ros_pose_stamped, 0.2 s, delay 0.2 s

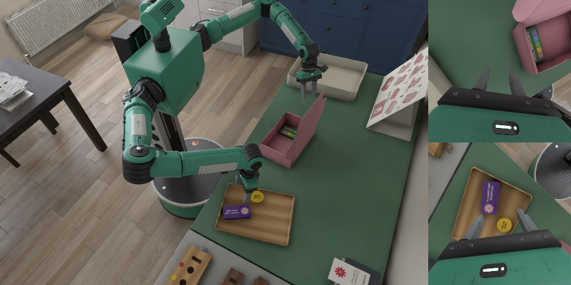R 569 -340 120, -15 -14 -98, -72 70 1, 76. L 647 279 124, 21 -30 -93, -65 -75 10, 45. Base. Camera 839 -851 1135, -37 52 -77, 88 46 -11
right_pose: {position: {x: 0.5686, y: -0.3401, z: 0.1200}, orientation: {x: 0.387, y: -0.916, z: 0.038, w: 0.098}}
right_gripper: {position: 0.0764}
left_pose: {position: {x: 0.6470, y: 0.2795, z: 0.1244}, orientation: {x: 0.923, y: -0.337, z: 0.153, w: 0.108}}
left_gripper: {position: 0.0445}
base: {forward: 0.0000, left: 0.0000, turn_left: 0.000}

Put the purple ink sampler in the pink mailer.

right_pose: {position: {x: 0.5667, y: -0.3932, z: 0.0731}, orientation: {x: 0.255, y: -0.961, z: 0.026, w: 0.102}}
left_pose: {position: {x: 0.6472, y: 0.2784, z: 0.1251}, orientation: {x: 0.923, y: -0.336, z: 0.154, w: 0.108}}
base: {forward: 0.0001, left: 0.0001, turn_left: 0.000}
